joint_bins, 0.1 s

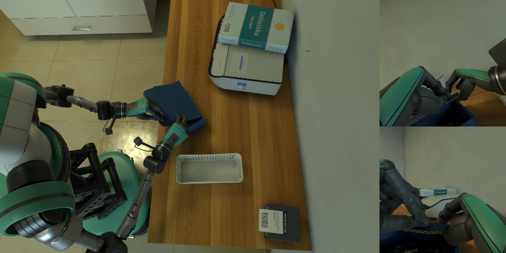R joints 23 33 -32 114 15 -18 58, 565 -22 123, 43 74 -52, 80 -6 59, 0, tips 6 39 122, 22 50 122, 6 58 125, -10 43 56, -22 41 51. L joints 21 28 -41 133 -17 -47 56, 500 -9 156, 61 -42 -67, -71 10 -70, 0, tips 14 -48 122, 23 -49 125, 6 -51 126, -10 -41 62, -21 -39 57. Torso joints 181. Base. Camera 481 -480 1078, 10 38 -92, 90 -43 -8

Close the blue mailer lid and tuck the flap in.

128 128 128 128 128 128 128 0 127 125 130 128 129 128 128 130 129 128 128 128 128 128 128 128 128 128 128 128 128 128 0 128 126 127 128 129 128 128 129 128 128 128 127 128 127 128 128 128 128 128
